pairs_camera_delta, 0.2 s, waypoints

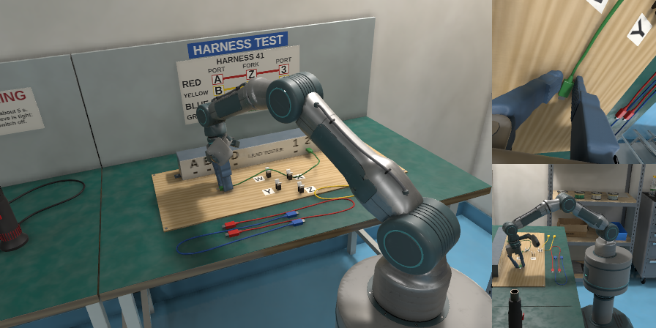R -62 76 1267, 19 95 24, 43 14 -89, 20. Base. Camera 679, -7 -88 -47

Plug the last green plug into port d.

position x=+4 y=-28 z=-12 rotation rx=-0.1 ry=+0.0 rz=+0.1 grip=+19 | base forward=+0 left=+0 turn_left=+0.0
